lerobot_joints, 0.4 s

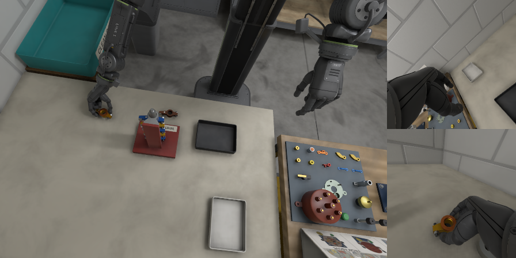R joints 26 55 -64 43 -4 -6 142, 489 -587 17, 44 24 -87, 47 -88 0, 25, tips 13 13 104, 13 66 105, 5 37 62, -8 34 55, -18 33 50. L joints 115 15 -120 102 69 -62 96, 543 1 360, 0 0 -100, -100 0 0, 26, tips 12 -13 105, 13 -65 105, 5 -37 62, -9 -34 56, -18 -33 50. Torso joints 860. Base. Camera 823 -266 748, -40 5 -91, -11 99 11
{"right_j1.pos": 26.1, "right_j2.pos": 55.1, "right_j3.pos": -64.2, "right_j4.pos": 43.0, "right_j5.pos": -3.5, "right_j6.pos": -5.7, "right_j7.pos": 142.3, "right_grip.pos": 31, "right_thumb_x.pos": 12.8, "right_thumb_y.pos": 13.3, "right_thumb_z.pos": 104.4, "right_index_x.pos": 12.8, "right_index_y.pos": 65.6, "right_index_z.pos": 105.2, "right_middle_x.pos": 5.1, "right_middle_y.pos": 36.8, "right_middle_z.pos": 62.1, "right_ring_x.pos": -8.2, "right_ring_y.pos": 34.0, "right_ring_z.pos": 55.5, "right_little_x.pos": -17.7, "right_little_y.pos": 32.8, "right_little_z.pos": 50.1, "left_j1.pos": 114.8, "left_j2.pos": 15.4, "left_j3.pos": -119.7, "left_j4.pos": 102.3, "left_j5.pos": 69.0, "left_j6.pos": -61.6, "left_j7.pos": 95.8, "left_grip.pos": 32, "left_thumb_x.pos": 12.2, "left_thumb_y.pos": -12.9, "left_thumb_z.pos": 104.5, "left_index_x.pos": 12.9, "left_index_y.pos": -65.3, "left_index_z.pos": 105.2, "left_middle_x.pos": 5.2, "left_middle_y.pos": -36.8, "left_middle_z.pos": 62.3, "left_ring_x.pos": -8.5, "left_ring_y.pos": -34.0, "left_ring_z.pos": 55.6, "left_little_x.pos": -18.0, "left_little_y.pos": -33.0, "left_little_z.pos": 49.8, "t1.pos": 859.7, "forward.pos": 0.0, "left.pos": 0.0, "turn_left.pos": 0.0}

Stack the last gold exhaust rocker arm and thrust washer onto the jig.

{"right_j1.pos": 26.1, "right_j2.pos": 54.6, "right_j3.pos": -63.8, "right_j4.pos": 42.2, "right_j5.pos": -3.8, "right_j6.pos": -5.5, "right_j7.pos": 142.2, "right_grip.pos": 16, "right_thumb_x.pos": 12.8, "right_thumb_y.pos": 23.5, "right_thumb_z.pos": 104.4, "right_index_x.pos": 12.8, "right_index_y.pos": 55.4, "right_index_z.pos": 105.2, "right_middle_x.pos": 5.1, "right_middle_y.pos": 36.6, "right_middle_z.pos": 61.6, "right_ring_x.pos": -8.2, "right_ring_y.pos": 34.0, "right_ring_z.pos": 55.3, "right_little_x.pos": -17.3, "right_little_y.pos": 32.8, "right_little_z.pos": 49.5, "left_j1.pos": 114.8, "left_j2.pos": 15.4, "left_j3.pos": -119.7, "left_j4.pos": 102.3, "left_j5.pos": 69.0, "left_j6.pos": -61.6, "left_j7.pos": 95.7, "left_grip.pos": 32, "left_thumb_x.pos": 12.2, "left_thumb_y.pos": -12.9, "left_thumb_z.pos": 104.5, "left_index_x.pos": 12.9, "left_index_y.pos": -65.4, "left_index_z.pos": 105.2, "left_middle_x.pos": 5.2, "left_middle_y.pos": -36.8, "left_middle_z.pos": 61.6, "left_ring_x.pos": -8.6, "left_ring_y.pos": -33.8, "left_ring_z.pos": 54.9, "left_little_x.pos": -17.7, "left_little_y.pos": -33.1, "left_little_z.pos": 49.8, "t1.pos": 859.8, "forward.pos": 0.0, "left.pos": 0.0, "turn_left.pos": 0.0}
